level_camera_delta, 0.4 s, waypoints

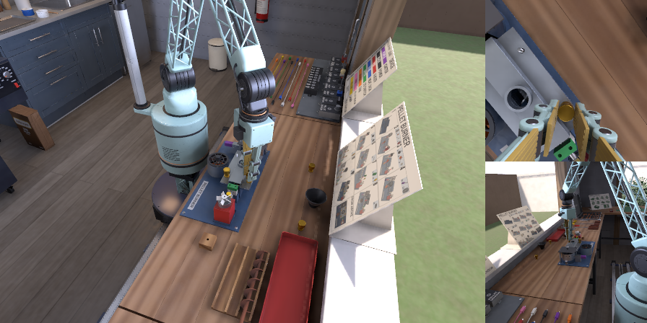R 50 711 742, 0 100 -1, 45 -1 -89, 25. Base. Camera 823, 2 66 75, 100 -3 0

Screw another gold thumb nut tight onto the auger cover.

R500500500500511500476 B500500500
